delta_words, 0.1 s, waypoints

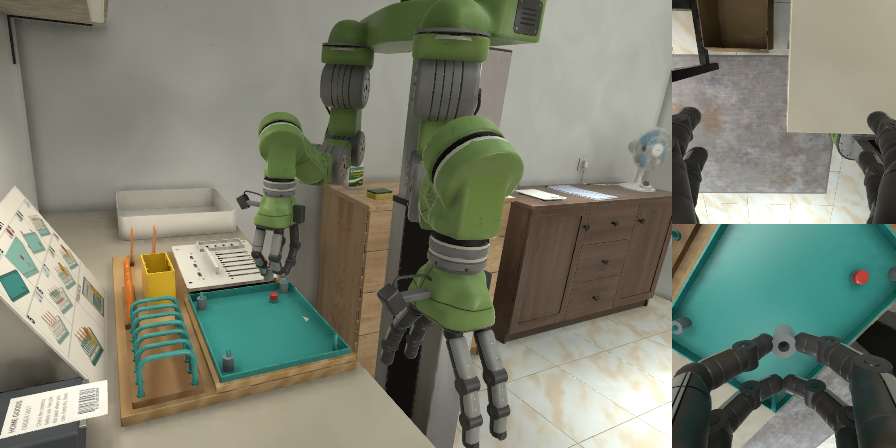R -94 338 807, -1 100 1, 38 -1 93, 14, tips 19 -15 146, 18 15 146, -18 5 143, -18 -8 144. L 136 311 428, 0 100 0, -45 0 89, 126, tips 18 74 147, 18 -74 147, -18 -74 147, -18 74 147. Base. Camera 1274, 2 28 96, 100 -7 0

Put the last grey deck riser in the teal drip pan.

R right 91 up 3 near 50 tipaway 0 close 14t500504499i499493498m500502501r500498501 L right 0 tipaway 0 B500501500
